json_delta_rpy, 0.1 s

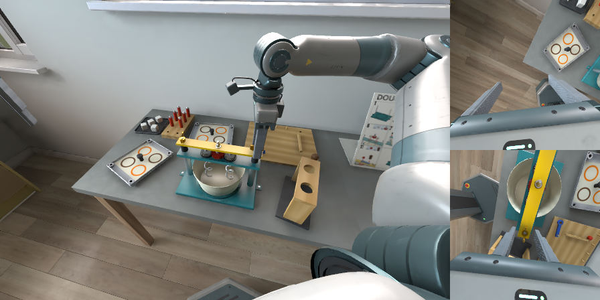R 442 -264 211, 0 0 -100, 89 -47 0, 51. L 679 387 312, 0 0 -100, 0 -100 0, 128. Base. Head -22 44. Camera 132 -31 566, 67 -27 -70, -37 -93 0

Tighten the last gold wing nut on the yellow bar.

{"right": {"grip": 0.10}}
